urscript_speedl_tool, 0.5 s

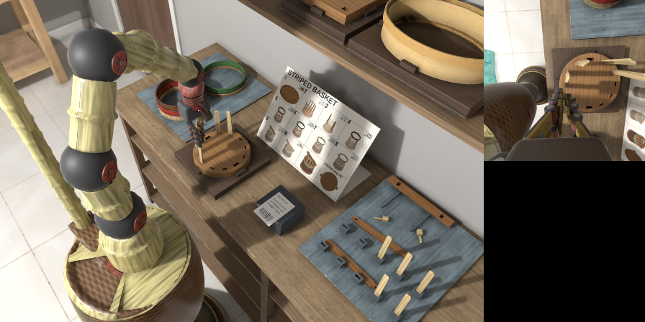R -177 1043 971, -1 100 -1, 78 2 63, 4. Base. Camera 1223, -2 77 64, 100 3 0

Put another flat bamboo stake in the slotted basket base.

speedl(in_tool([0.001, 0.001, 0.014, 0.00, 0.00, 0.00]), a=5)
rq_move(255)
set_base([0.000, 0.000, 0.000])
